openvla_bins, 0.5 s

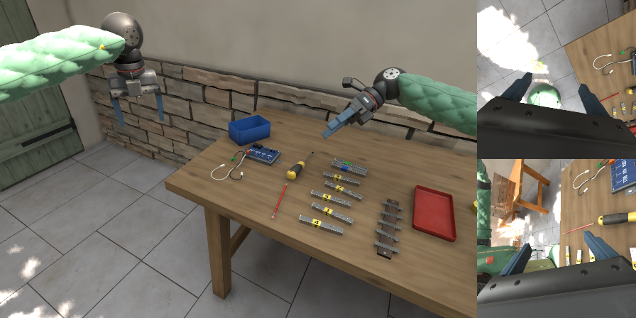R 258 -83 745, -79 60 8, 19 11 98, 103. L -262 -110 710, 0 82 57, 94 -19 28, 92. Camera 576, 0 -82 -57

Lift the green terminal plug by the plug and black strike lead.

115 127 141 127 128 128 45 180 137 184 132 152 145 68
